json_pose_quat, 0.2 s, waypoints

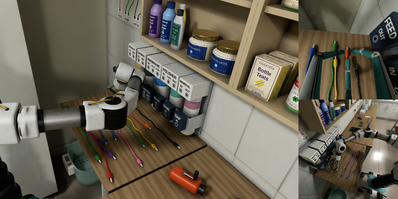R 694 144 47, 22 57 -79, 88 -47 -10, 30, tips 0 -21 200, 19 11 200, -19 11 200. Base. Camera 126 -899 780, 51 67 -54, 82 -57 8
{"arm": {"position": [0.694, 0.144, 0.047], "rotation": [0.205, -0.820, -0.471, -0.251], "gripper": 0.030, "thumb": [0.000, -0.021, 0.200], "index": [0.019, 0.011, 0.200], "middle": [-0.019, 0.011, 0.200]}, "base": [0.000, 0.000, 0.000]}

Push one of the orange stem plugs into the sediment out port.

{"arm": {"position": [0.705, 0.156, 0.005], "rotation": [0.209, -0.815, -0.481, -0.249], "gripper": 0.027, "thumb": [0.000, -0.018, 0.200], "index": [0.017, 0.010, 0.200], "middle": [-0.017, 0.010, 0.200]}}
